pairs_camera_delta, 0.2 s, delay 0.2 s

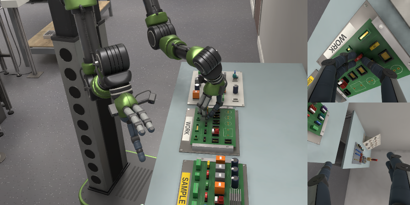R -26 101 823, 40 77 -49, 9 -57 -82, 126, tips 0 -75 146, 12 74 147, -12 74 147. L 209 44 1276, -14 88 45, 84 -13 53, 12, tips 0 15 145, 12 -15 146, -12 -13 146. Base. Camera 787, -8 -84 -54

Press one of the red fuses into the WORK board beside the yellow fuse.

R: position x=+0 y=+0 z=+0 index index_x=+0 index_y=+0 index_z=+0 middle middle_x=+0 middle_y=+0 middle_z=+0 | L: position x=-5 y=-18 z=-12 rotation rx=-0.1 ry=+2.4 rz=-1.9 grip=+1 thumb thumb_x=+0 thumb_y=+0 thumb_z=+0 index index_x=+0 index_y=+1 index_z=+0 middle middle_x=+0 middle_y=-1 middle_z=+1
